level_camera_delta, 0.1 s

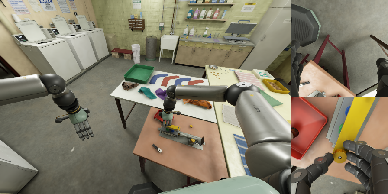R 152 670 418, -1 100 0, 11 0 -99, 20, tips 0 -19 145, 23 15 146, 0 19 147, -23 15 146. L -350 523 307, 0 100 1, -41 -1 91, 126, tips 0 76 145, 23 -74 147, 0 -74 147, -23 -74 147. Base. Camera 1656, 0 69 73, 100 0 0

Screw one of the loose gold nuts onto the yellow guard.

R500500500500554499484t500508498i500497499m500490498r500497499 L500500500 B500500500
